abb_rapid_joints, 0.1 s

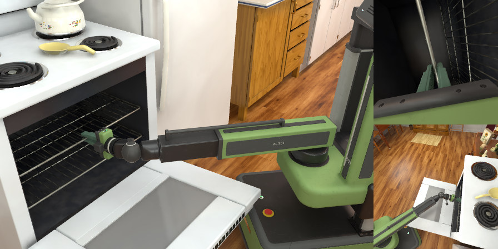R joints -3 190 -80 -49 -7, 938 -140 601, 70 -70 -14, -10 10 -99, 12. Torso joints 135. Camera 736 1192 1451, -13 -84 -52, -99 15 1
MoveAbsJ [-3.2,190.3,-79.6,-48.9,-6.9], vmax, fine, tool0;
g_MoveTo 11.7;
Set_torso [135.5];

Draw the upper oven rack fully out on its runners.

MoveAbsJ [-3.2,189.8,-79.5,-48.9,-6.8], vmax, fine, tool0;
g_MoveTo 6.7;
